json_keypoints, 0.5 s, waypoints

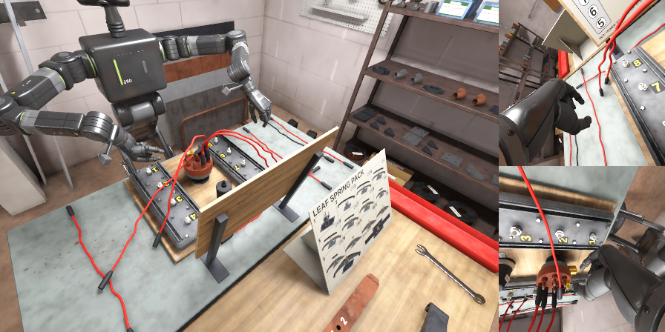R 496 -121 178, 31 87 -37, -46 -21 -87, 18, tips 15 24 124, 15 71 126, 6 44 75, -10 40 66, -22 40 59. L 600 290 211, -4 17 -98, -98 -18 0, 17, tips 16 -25 124, 15 -69 125, 6 -44 74, -10 -41 65, -21 -40 59. Base. Camera 1202 -326 764, -53 50 -68, 66 75 5
{"right": {"points": [458.1, -225.5, 222.6, 504.4, -116.8, 194.3, 486.8, -124.8, 161.1], "thumb": [14.8, 23.8, 123.9], "index": [14.8, 70.8, 125.7], "middle": [6.4, 43.7, 74.7], "ring": [-10.1, 40.3, 66.0], "little": [-21.5, 39.5, 59.1]}, "left": {"points": [604.3, 269.9, 329.4, 582.1, 286.9, 211.3, 618.1, 293.5, 211.1], "thumb": [15.5, -24.8, 123.9], "index": [15.5, -69.0, 125.1], "middle": [6.2, -43.9, 74.1], "ring": [-10.0, -40.7, 65.5], "little": [-21.1, -39.5, 59.3]}, "base": [0.0, 0.0, 0.000]}

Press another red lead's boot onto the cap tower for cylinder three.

{"right": {"points": [478.8, -205.6, 166.3, 536.6, -100.3, 147.6, 508.0, -96.1, 122.4], "thumb": [14.7, 23.9, 123.9], "index": [14.7, 71.0, 125.7], "middle": [6.4, 43.6, 74.8], "ring": [-9.7, 40.5, 65.5], "little": [-21.3, 39.5, 59.1]}, "left": {"points": [604.2, 270.2, 329.5, 582.1, 287.1, 211.4, 617.9, 293.7, 211.2], "thumb": [15.4, -24.6, 123.9], "index": [15.4, -68.3, 125.2], "middle": [6.1, -44.2, 73.4], "ring": [-10.0, -40.7, 65.1], "little": [-21.7, -39.5, 59.7]}}
